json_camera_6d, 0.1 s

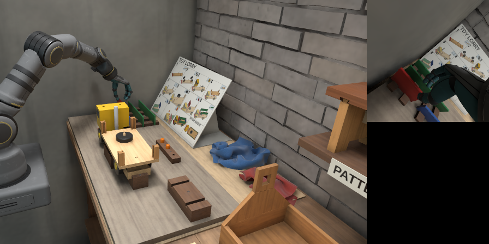R -273 -108 1338, -6 91 41, 84 -17 51, 23, tips 13 22 105, 20 58 105, 5 58 105. Camera 576, 6 -91 -41
{"arm": {"position": [-0.273, -0.108, 1.338], "rotation": [-0.534, -0.376, 0.757, 0.843, -0.172, 0.510], "gripper": 0.023, "thumb": [0.013, 0.022, 0.105], "index": [0.020, 0.058, 0.105], "middle": [0.005, 0.058, 0.105]}}

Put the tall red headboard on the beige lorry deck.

{"arm": {"position": [-0.274, -0.092, 1.344], "rotation": [-0.528, -0.377, 0.761, 0.847, -0.170, 0.504], "gripper": 0.015, "thumb": [0.013, 0.027, 0.105], "index": [0.020, 0.053, 0.105], "middle": [0.005, 0.053, 0.105]}}
